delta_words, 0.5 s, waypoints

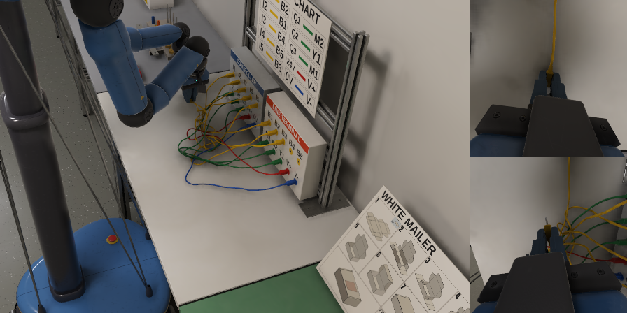R -101 1054 1546, -12 97 22, 86 -1 51, 11. L -123 1158 1730, 15 83 -54, -96 0 -27, 11. Base. Camera 1182, 3 65 76, 100 -5 0

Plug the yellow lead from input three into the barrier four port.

R right 49 up 21 near 93 tipaway 7 cw 37 tipleft 2 close 11 L right 0 close 11 B500500500
